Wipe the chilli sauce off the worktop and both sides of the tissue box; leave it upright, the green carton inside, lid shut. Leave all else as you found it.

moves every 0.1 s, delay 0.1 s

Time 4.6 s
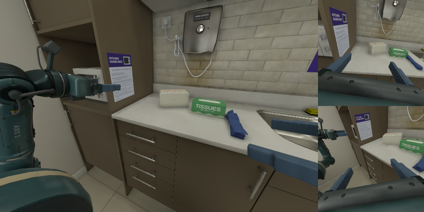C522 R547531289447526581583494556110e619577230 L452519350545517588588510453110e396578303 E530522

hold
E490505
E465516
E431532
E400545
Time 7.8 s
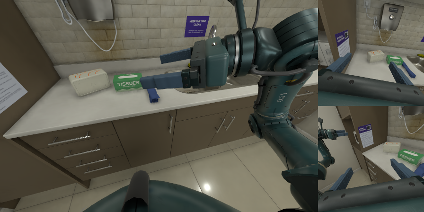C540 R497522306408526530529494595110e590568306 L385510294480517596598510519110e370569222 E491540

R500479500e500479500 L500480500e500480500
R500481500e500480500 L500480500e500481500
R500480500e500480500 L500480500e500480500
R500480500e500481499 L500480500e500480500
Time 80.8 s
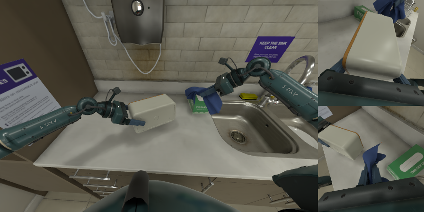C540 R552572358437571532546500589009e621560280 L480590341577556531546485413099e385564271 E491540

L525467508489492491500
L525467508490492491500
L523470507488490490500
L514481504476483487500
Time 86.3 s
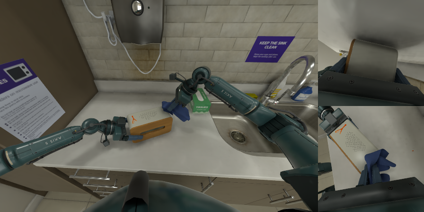C540 R508589349448585509517500599009e593570304 L474614338581549534461500592099e382571263 E491540

R452501482501501503500
R452500483502503507500
R452500483502504509500
R452500483502505510500
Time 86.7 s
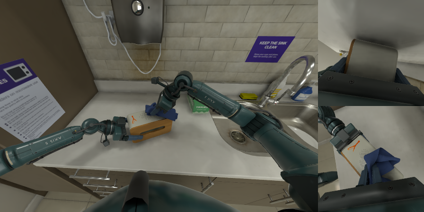C540 R487589342441580513521500598009e583574307 L474614338581549534461500592099e382571263 E491540

R453500484503505510500
R458500490502504509500
R464501498501503507500
R471501511
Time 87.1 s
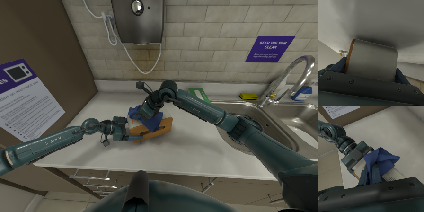C540 R469590337433572518527500596009e572579308 L474614338581549534461500592099e382571263 E491540

R477502519501500501500
R482504519
R487506514
R494505508
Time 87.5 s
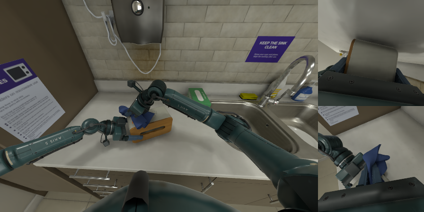C540 R461591345432571519527500596009e564578310 L474615338581549534461500592099e382571263 E491540

hold
R500501501
hold
hold
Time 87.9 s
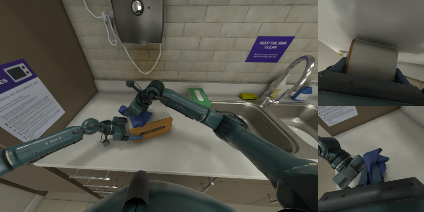C540 R460591345432571519527500596009e563578310 L474615338580549534461500592099e382571263 E491540

R501501500
hold
hold
hold
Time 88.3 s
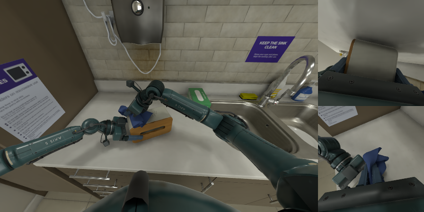C540 R460591345432571519527500596009e563578310 L473615338580549534461500592099e382571263 E491540

hold
R501503500
R501505500
R500505500
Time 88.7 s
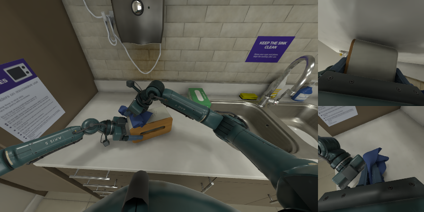C540 R460592345432570519527500596009e563578310 L474615338581549534461500592099e382571263 E491540

R500506498
R500506484
R500505472
R504506486
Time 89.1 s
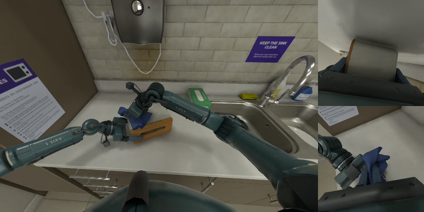C540 R460592340432570520527499596009e564580309 L474615337580549534461500592100e382571263 E491540

R509506511
R514507526
R515508525499500498500
R509510502
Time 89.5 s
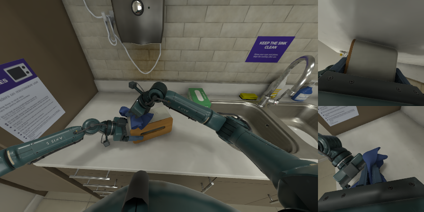C540 R463592346430569518526500597009e566579309 L474615338581549533462501592100e383571264 E491540

R503509479
R496510462
R495509464
R502508490
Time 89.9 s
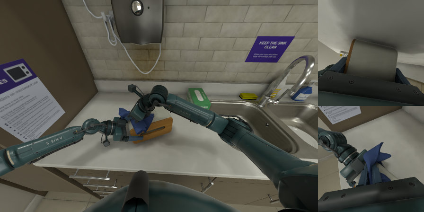C540 R463592336431569522528498596009e568581308 L474615337580549534462499592100e382571263 E491540

R508508513
R514508531
R517509534
R509510503
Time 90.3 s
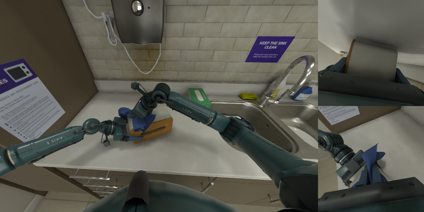C540 R467592346430569519527500596009e570579308 L474615337580550533462501592099e382571264 E491540

R498509469
R491509452
R492508456
R499508482
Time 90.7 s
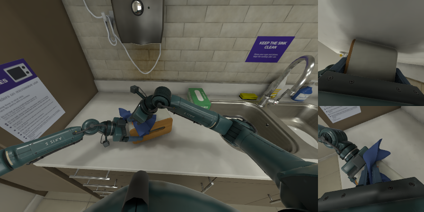C540 R465592331431569521528498596009e571582307 L473615337580550534461500592099e382571263 E491540

R510507518
R517506540
R519509540
R510509509
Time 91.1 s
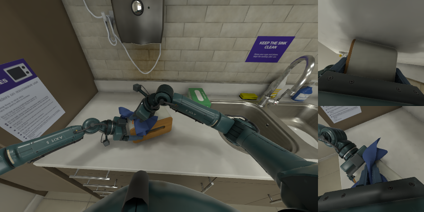C540 R470592343430569519526500596009e573579307 L474615338580550533461500592100e382571264 E491540

R498508472
R491507450499500498500
R490508448
R501508484
